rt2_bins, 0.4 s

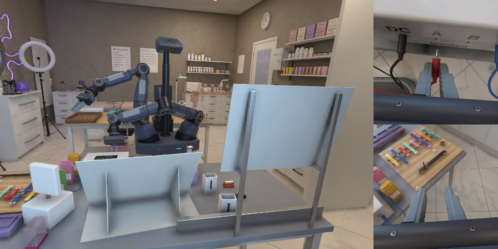R 149 -582 306, 53 -58 -61, -74 -67 0, 27. L 299 -365 52, 49 -3 -87, -7 -100 0, 11. Base. Camera 1492 -288 545, -93 28 -25, 28 96 4

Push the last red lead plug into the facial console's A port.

0 128 128 128 128 128 128 193 128 128 128 128 127 129 255 128 128 128
